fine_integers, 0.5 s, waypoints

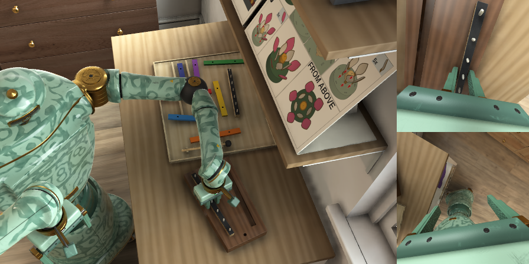R 417 -141 290, 0 0 -100, 0 -100 0, 110. L 568 248 49, 0 -1 -100, -39 -92 1, 25. Base. Camera 867 -208 1206, -35 46 -82, 79 61 0
41702,-14058,29026,31413,5,-25,11000,56751,24776,4876,30693,-6163,2,2513,0,0,0

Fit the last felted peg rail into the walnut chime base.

41723,-14052,29024,31413,5,-16,11000,56446,25173,7876,30674,-6251,-42,2514,8,15,-12
